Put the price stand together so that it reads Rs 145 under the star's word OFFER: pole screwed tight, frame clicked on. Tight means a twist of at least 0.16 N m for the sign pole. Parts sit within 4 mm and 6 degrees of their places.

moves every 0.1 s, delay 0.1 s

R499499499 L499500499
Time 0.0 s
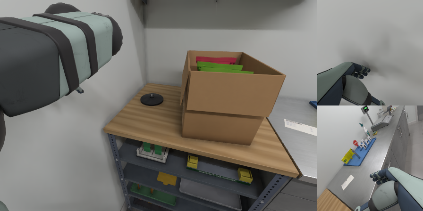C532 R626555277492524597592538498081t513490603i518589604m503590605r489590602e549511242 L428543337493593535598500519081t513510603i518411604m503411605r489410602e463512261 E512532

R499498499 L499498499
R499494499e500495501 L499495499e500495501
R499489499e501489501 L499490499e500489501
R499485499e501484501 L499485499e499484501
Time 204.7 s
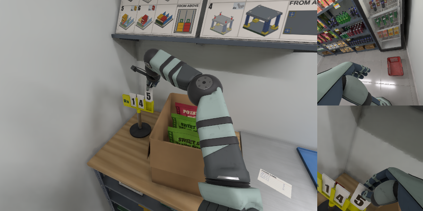C533 R483582420464591519540497592001t512533604i519546605m505546604r491536547e529544334 L389531167470593521471470591081t513510603i518411604m503411605r489410602e443513217 E453533

hold
hold
R500498497
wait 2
R501499498
hold
R501500498
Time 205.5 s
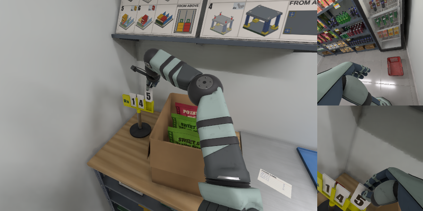C533 R483582420464591519540497592001t512533604i519546605m505546604r491536547e529543334 L389531167470593521471470591081t513510603i518411604m503411605r489410602e444513217 E453533

R500505498t501510497m499496499
R500512499
R501517499500500501500
R501520499
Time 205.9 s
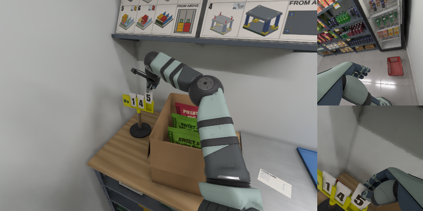C533 R483587420463591519540497592001t512533604i519546605m505547605r491536547e531545335 L389531167470593521471470591081t513510603i518411604m503411605r489410602e444513217 E453533

R501520499
R500519499
R500515498
R500510498
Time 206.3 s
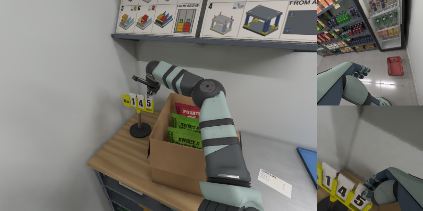C533 R483595420463591519540497592001t512533604i519546605m505546605r491536547e533548336 L389531167470593521471470591081t513510603i518411604m503411605r489410602e443513217 E453533

R500504498
hold
R501499498
hold
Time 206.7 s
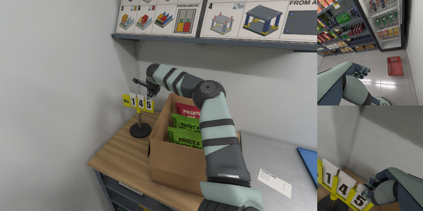C533 R483597421463591519540497592001t512533604i519546605m505546605r491536547e533549337 L389531167470593521471470591081t513510603i518411604m503411605r489410602e443513217 E453533

Rt500507498i500496499m500497499
R500500498t500502499i500499499m500499499
R500501498t500499500i499500500m500501500
Ri499501500
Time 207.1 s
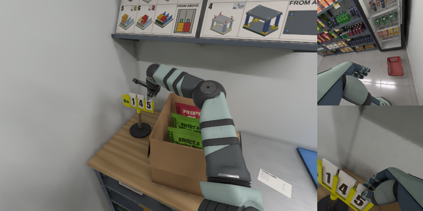C533 R483597420463591519540497592003t512532604i520547605m505547605r491536547e533549337 L389531167470593521471470591081t513510603i518411604m503411605r489410602e443513217 E453533

Ri500501500m500501500
Rt500499500i500501500m500502500
Rt500497500i500503500m500504500
Rt500492500i500506500m500508501r500499502
R501498499t501490500i500509500m500512501r500498505
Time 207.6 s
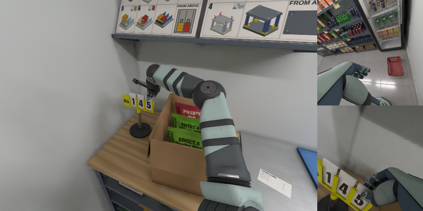C533 R483597420463591519540497592010t512528605i519551605m505551605r491536547e533549337 L389531167470593521471470591081t513510603i518411604m503411605r489410602e443513217 E453533

R502489498t501489500i501511500m500511500r500498505
R503478497t500490500i501510500m501509500r500499505
R504468495m501505500r500500504
R504464494i500503500
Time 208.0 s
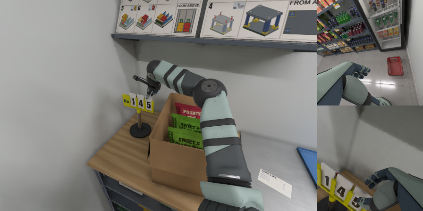C533 R484590420463591519540497592034t512516605i520563605m505563605r491534554e533546335 L389531167470593521471470591081t513510603i518411604m503411605r489410602e443513217 E453533

R502467490t500499500
R498473485
R496479484
R497484487
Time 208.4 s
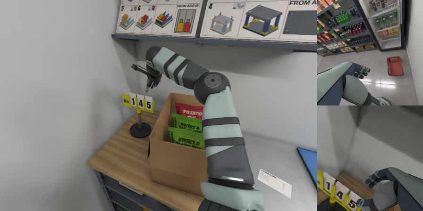C533 R483578415463591519540497592036t512515605i520563605m506564605r491534555e533540332 L389531167470593521471470591081t513510603i518411604m503411605r489410602e443513217 E453533

R499492492
R500497496
hold
hold
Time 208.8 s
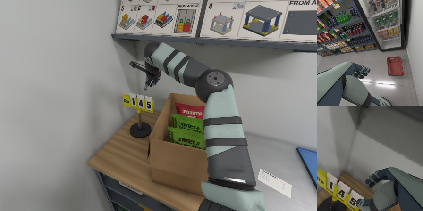C533 R483576414463591519540497592036t512515605i520563605m506564605r491534555e533539331 L389531167470593521471470591081t513510603i518411604m503411605r489410602e443513217 E453533

hold
B495498499
B487496497
B477493494
